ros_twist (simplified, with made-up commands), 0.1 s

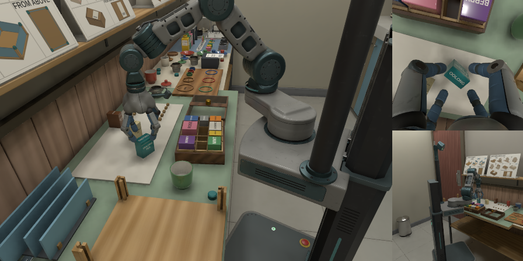R 503 205 102, -1 0 -100, 10 99 0, 70, tips 0 -45 158, 45 0 157, 0 45 158, -45 0 158. Base. Camera -85 760 600, 47 -70 -54, -84 -54 -2

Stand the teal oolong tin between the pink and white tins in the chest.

twist: {linear: {x: 0.000, y: 0.000, z: 0.000}, angular: {x: 0.00, y: 0.00, z: 0.00}}
gripper: {position: 0.071}
thumb: {thumb_x: 0.000, thumb_y: 0.000, thumb_z: 0.000}
index: {index_x: 0.000, index_y: 0.000, index_z: 0.000}
middle: {middle_x: 0.000, middle_y: 0.000, middle_z: 0.000}
ring: {ring_x: 0.000, ring_y: 0.000, ring_z: 0.000}
cmd_vel: {linear: {x: 0.000, y: 0.000}, angular: {z: 0.00}}
